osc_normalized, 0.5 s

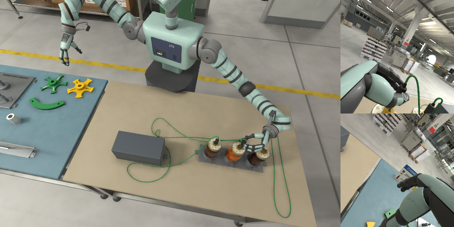R 420 -358 317, 0 0 -100, 100 0 0, 81, tips 13 -10 103, 18 89 104, 3 90 105. L 443 546 210, 40 -89 -22, -92 -38 -10, 16, tips 13 -24 104, 18 -53 105, 3 -53 105. Base. Camera 866 378 916, -50 -22 -84, -43 90 1

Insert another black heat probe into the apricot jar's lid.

[0.000, 0.000, 0.000, 0.000, 0.000, 0.000, -1.00, 0.000, 0.000, 0.000, 0.000, 0.000, 0.000, 0.000, 0.000, 0.000, 0.002, -0.009, 0.078, 0.747, 0.109, -0.109, 0.49, -0.001, 0.006, 0.000, 0.000, -0.006, 0.000, 0.000, -0.006, 0.000, 0.000, 0.000, 0.000]
